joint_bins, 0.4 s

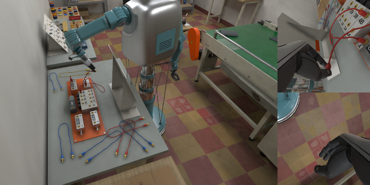R joints -14 16 -6 33 2 -23 4, -21 -416 604, -68 -22 -70, 73 -11 -67, 25, tips 15 27 124, 21 67 125, 4 67 126. L joints 38 74 -74 93 -74 91 4, 197 394 944, -9 -42 -90, 100 -2 -9, 0, tips 15 -37 124, 16 -59 125, 7 -45 63. Torso joints 470. Base. Camera -961 881 1795, 58 -47 -67, -62 -78 2

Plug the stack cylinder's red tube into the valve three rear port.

128 128 128 128 128 128 128 67 128 128 128 128 128 128 128 128 128 122 146 133 126 151 108 159 0 128 128 128 128 128 128 128 128 128 128 128 128 128
